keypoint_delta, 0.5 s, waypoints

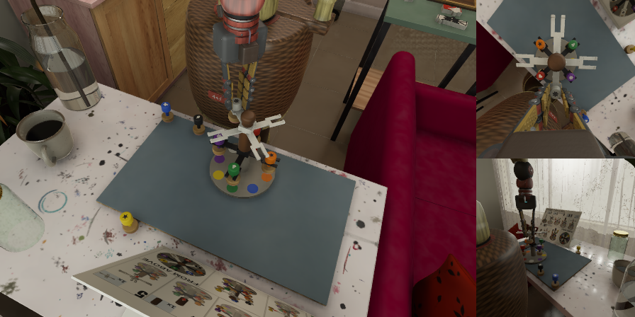R 20 477 519, 0 100 0, -90 0 -44, 24. Camera 680, 4 80 59, 100 -5 0

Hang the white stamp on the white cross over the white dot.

R500502501512500505487500493
